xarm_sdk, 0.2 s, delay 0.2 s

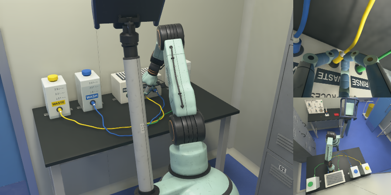R 552 -98 851, 32 20 -93, -10 98 17, 9, tips 0 -16 146, 7 7 143, -4 10 143. Base. Camera -784 523 1521, 82 -39 -43, -43 -90 -1
arm.set_servo_cartesian([552.1, -97.7, 850.8, 169.4, 19.7, -178.0])
arm.set_gripper_position(52)
arm.move_thumb(0.0, -16.2, 146.2)
arm.move_index(6.9, 7.4, 143.1)
arm.move_middle(-3.8, 10.0, 143.0)
base.move(0.0, 0.0, 0.0)

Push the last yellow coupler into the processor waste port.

arm.set_servo_cartesian([563.0, -98.0, 850.9, 169.5, 20.2, -178.0])
arm.set_gripper_position(94)
arm.move_thumb(0.0, 10.5, 130.5)
arm.move_index(-16.8, -9.7, 123.3)
arm.move_middle(16.1, -9.2, 123.0)
base.move(-0.1, 0.0, 0.0)
